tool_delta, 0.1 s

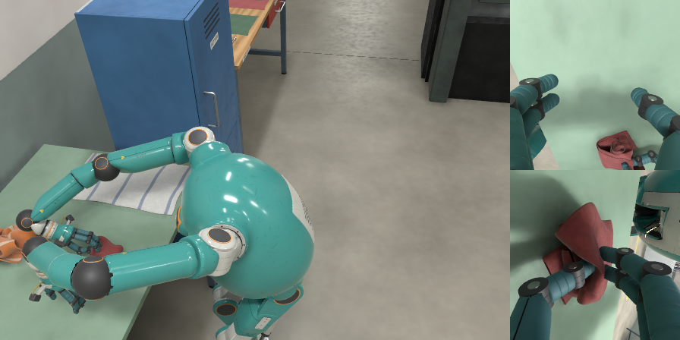R -614 1280 1088, 79 61 -3, 61 -79 -1, 1, tips 0 -7 142, 12 11 146, -12 11 146. L -622 1212 833, 1 100 0, -91 1 42, 79, tips 0 49 145, 12 -47 147, -12 -48 147. Base. Camera 2128, -3 66 75, 100 5 0

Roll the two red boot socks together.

R501495500499500500499t500517490i500483492m500481491 L500500500500500500501
